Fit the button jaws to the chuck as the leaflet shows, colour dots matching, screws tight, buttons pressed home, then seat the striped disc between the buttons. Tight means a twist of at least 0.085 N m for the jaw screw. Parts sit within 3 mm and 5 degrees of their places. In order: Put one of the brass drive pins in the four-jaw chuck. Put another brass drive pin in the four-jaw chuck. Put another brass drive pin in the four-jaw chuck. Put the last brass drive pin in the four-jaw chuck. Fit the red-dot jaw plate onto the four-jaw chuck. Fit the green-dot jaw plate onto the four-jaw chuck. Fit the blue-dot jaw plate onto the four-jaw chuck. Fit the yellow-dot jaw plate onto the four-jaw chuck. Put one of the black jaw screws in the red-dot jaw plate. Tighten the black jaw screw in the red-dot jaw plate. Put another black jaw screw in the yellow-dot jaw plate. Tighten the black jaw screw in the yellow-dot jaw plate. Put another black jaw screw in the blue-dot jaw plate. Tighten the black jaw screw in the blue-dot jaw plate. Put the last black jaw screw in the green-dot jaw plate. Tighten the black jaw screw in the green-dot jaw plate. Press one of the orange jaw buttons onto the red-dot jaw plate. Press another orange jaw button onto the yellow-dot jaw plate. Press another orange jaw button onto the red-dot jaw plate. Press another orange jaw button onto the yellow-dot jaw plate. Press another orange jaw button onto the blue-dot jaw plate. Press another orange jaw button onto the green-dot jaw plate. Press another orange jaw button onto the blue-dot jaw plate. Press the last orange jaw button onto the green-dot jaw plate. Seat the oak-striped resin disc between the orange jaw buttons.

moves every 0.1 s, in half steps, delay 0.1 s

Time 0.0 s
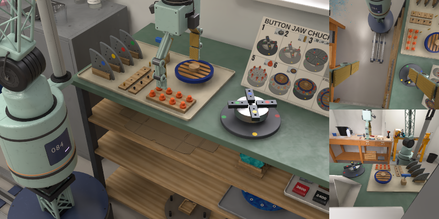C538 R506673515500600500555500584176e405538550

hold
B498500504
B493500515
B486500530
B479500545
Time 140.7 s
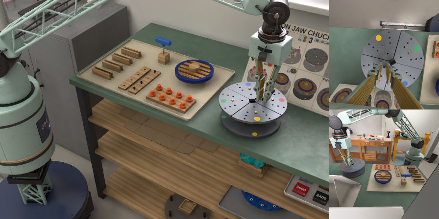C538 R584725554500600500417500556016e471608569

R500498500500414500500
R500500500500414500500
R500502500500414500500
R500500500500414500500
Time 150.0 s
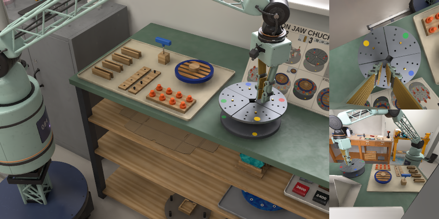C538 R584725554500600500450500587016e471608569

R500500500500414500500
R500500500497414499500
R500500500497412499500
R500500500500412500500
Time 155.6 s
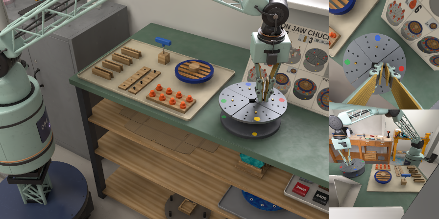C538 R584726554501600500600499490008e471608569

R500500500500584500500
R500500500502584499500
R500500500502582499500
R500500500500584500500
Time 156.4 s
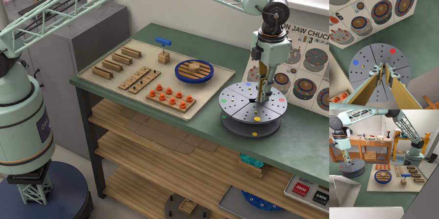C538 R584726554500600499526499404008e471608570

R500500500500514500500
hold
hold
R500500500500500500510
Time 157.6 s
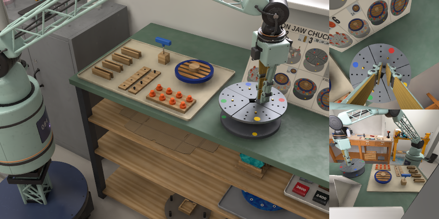C538 R584726554501600500534500406016e471608569

R500500500500416500500
R500500500498416501500
R500500500498416501500
R500500500500416500500
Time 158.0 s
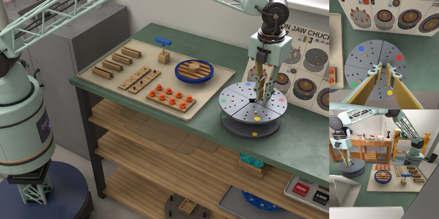C538 R584726554501600500581499442016e471608569

R500500500500416500500
R500500500500416500500
R500500500500418500500
R499500498500418500500
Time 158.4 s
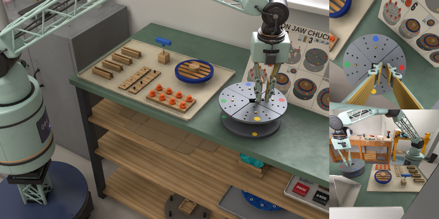C538 R584726554501600500600499499016e471608569

R500500500500418500500
R501500502500416500500
R500500500500416500500
R500500500498416501500
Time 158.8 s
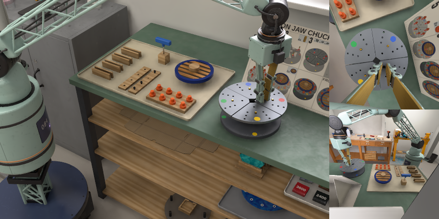C538 R584726554501600500584499555016e471608569

R500500500497416499500
R500500500500416500500
R499500498500416500500
R502500499500414500500
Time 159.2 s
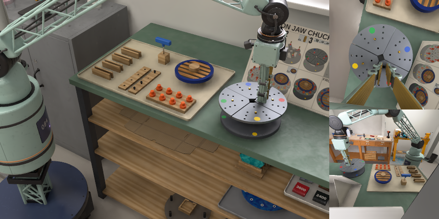C538 R584725554501600500537500593016e471608569

R501500502500414500500
R500500500498412501500
R499502498498414501500
R500500500500414500500
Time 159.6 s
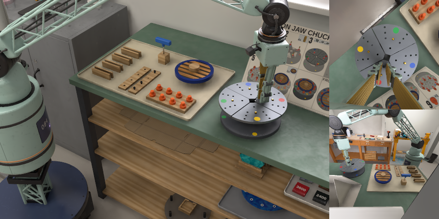C538 R584726554500600500476500597016e471608569

R500500500500414500500
R500500500500414500500
R500500500500414500500
R500500500500414500500
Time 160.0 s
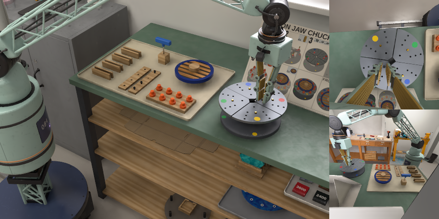C538 R584726554500600500424500565016e471609569

R500500500499412498500
R500500500499414498500
R500498500498414501500
R500500500498414501500
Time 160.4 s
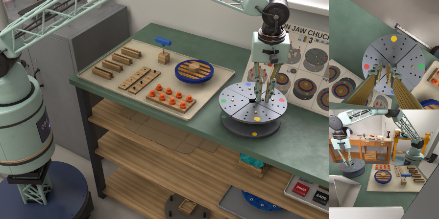C538 R584726554501600500400501508016e471608569

R500500500498412501500
R500500500500412500500
R501500502500414500500
R500500500500414500500
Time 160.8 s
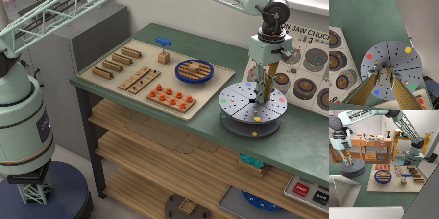C538 R584726554500600500414500448016e471609569

R500500500500414500500
R500500500500420500500
R500500500500450500500
hold
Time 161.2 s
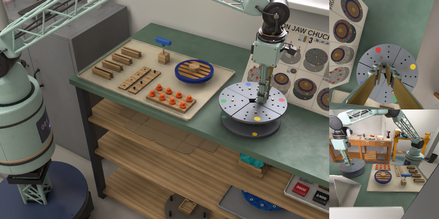C538 R584726554500600500460500409016e471609569

hold
R500500500500502500484
hold
hold
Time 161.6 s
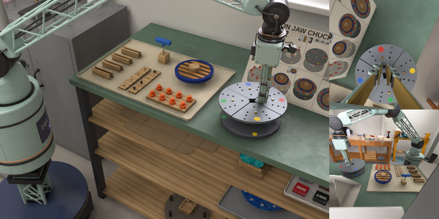C538 R584726554500600500467500406016e471608569

hold
hold
R500500500500522500500
R500500500500556500500
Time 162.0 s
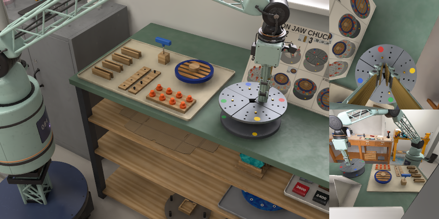C538 R584726554500600500467500406008e471608569

R500500500500578500500
R500500500500586500500
R500500500500586500500
R500500500500586500500
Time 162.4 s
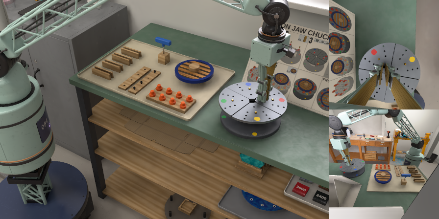C538 R584726554500600500426500432008e471609569

R500500500502586499500
R500500500502586499500
R500500500502586499500
R500500500500588500500
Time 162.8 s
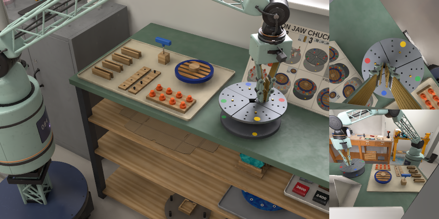C538 R584726554500600500401500488008e471608569

R500500500500586500500
R500500500500586500500
R500500500502586499500
R500500500502586499500
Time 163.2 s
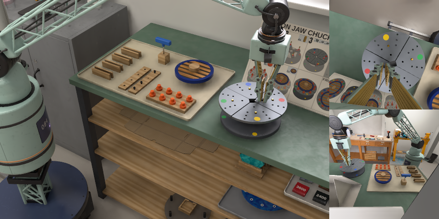C538 R584726554501600500412500548007e471608569

R500500500503586501500
R500500500501588502500
R500500500500588500500
R500500500500586500500
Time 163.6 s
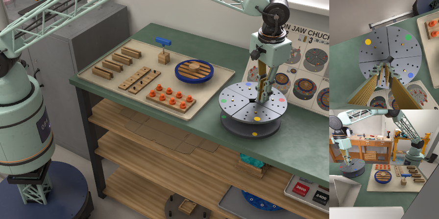C538 R584726554500600501457499590007e471609569

R500500500502584499500
R500500500503586501500
R500500500500586500500
R500500500500588500500
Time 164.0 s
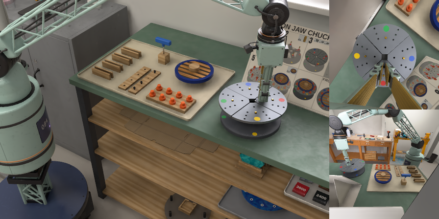C538 R584726554501600501517499598007e471608569

R500500500500586500500
R500500500502586499500
R500502500502588499500
R500502500502588499500
